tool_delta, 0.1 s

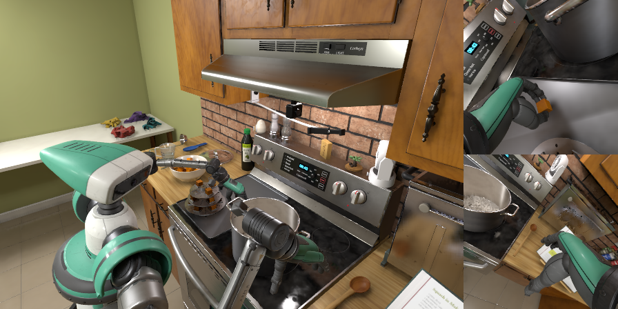R 124 500 429, 0 100 0, 82 0 57, 96, tips 15 -12 123, 21 106 124, 4 106 125, -13 107 122, -28 104 102. L 0 744 1032, 0 100 0, -98 0 19, 21, tips 15 -28 124, 24 -64 125, 6 -65 125, -10 -40 64, -21 -39 58. Base. Camera 784, -1 42 91, 100 3 0

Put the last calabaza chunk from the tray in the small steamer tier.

R500500500 L501504453499500511485t502480494i498511497m500509497r500500497l501499498
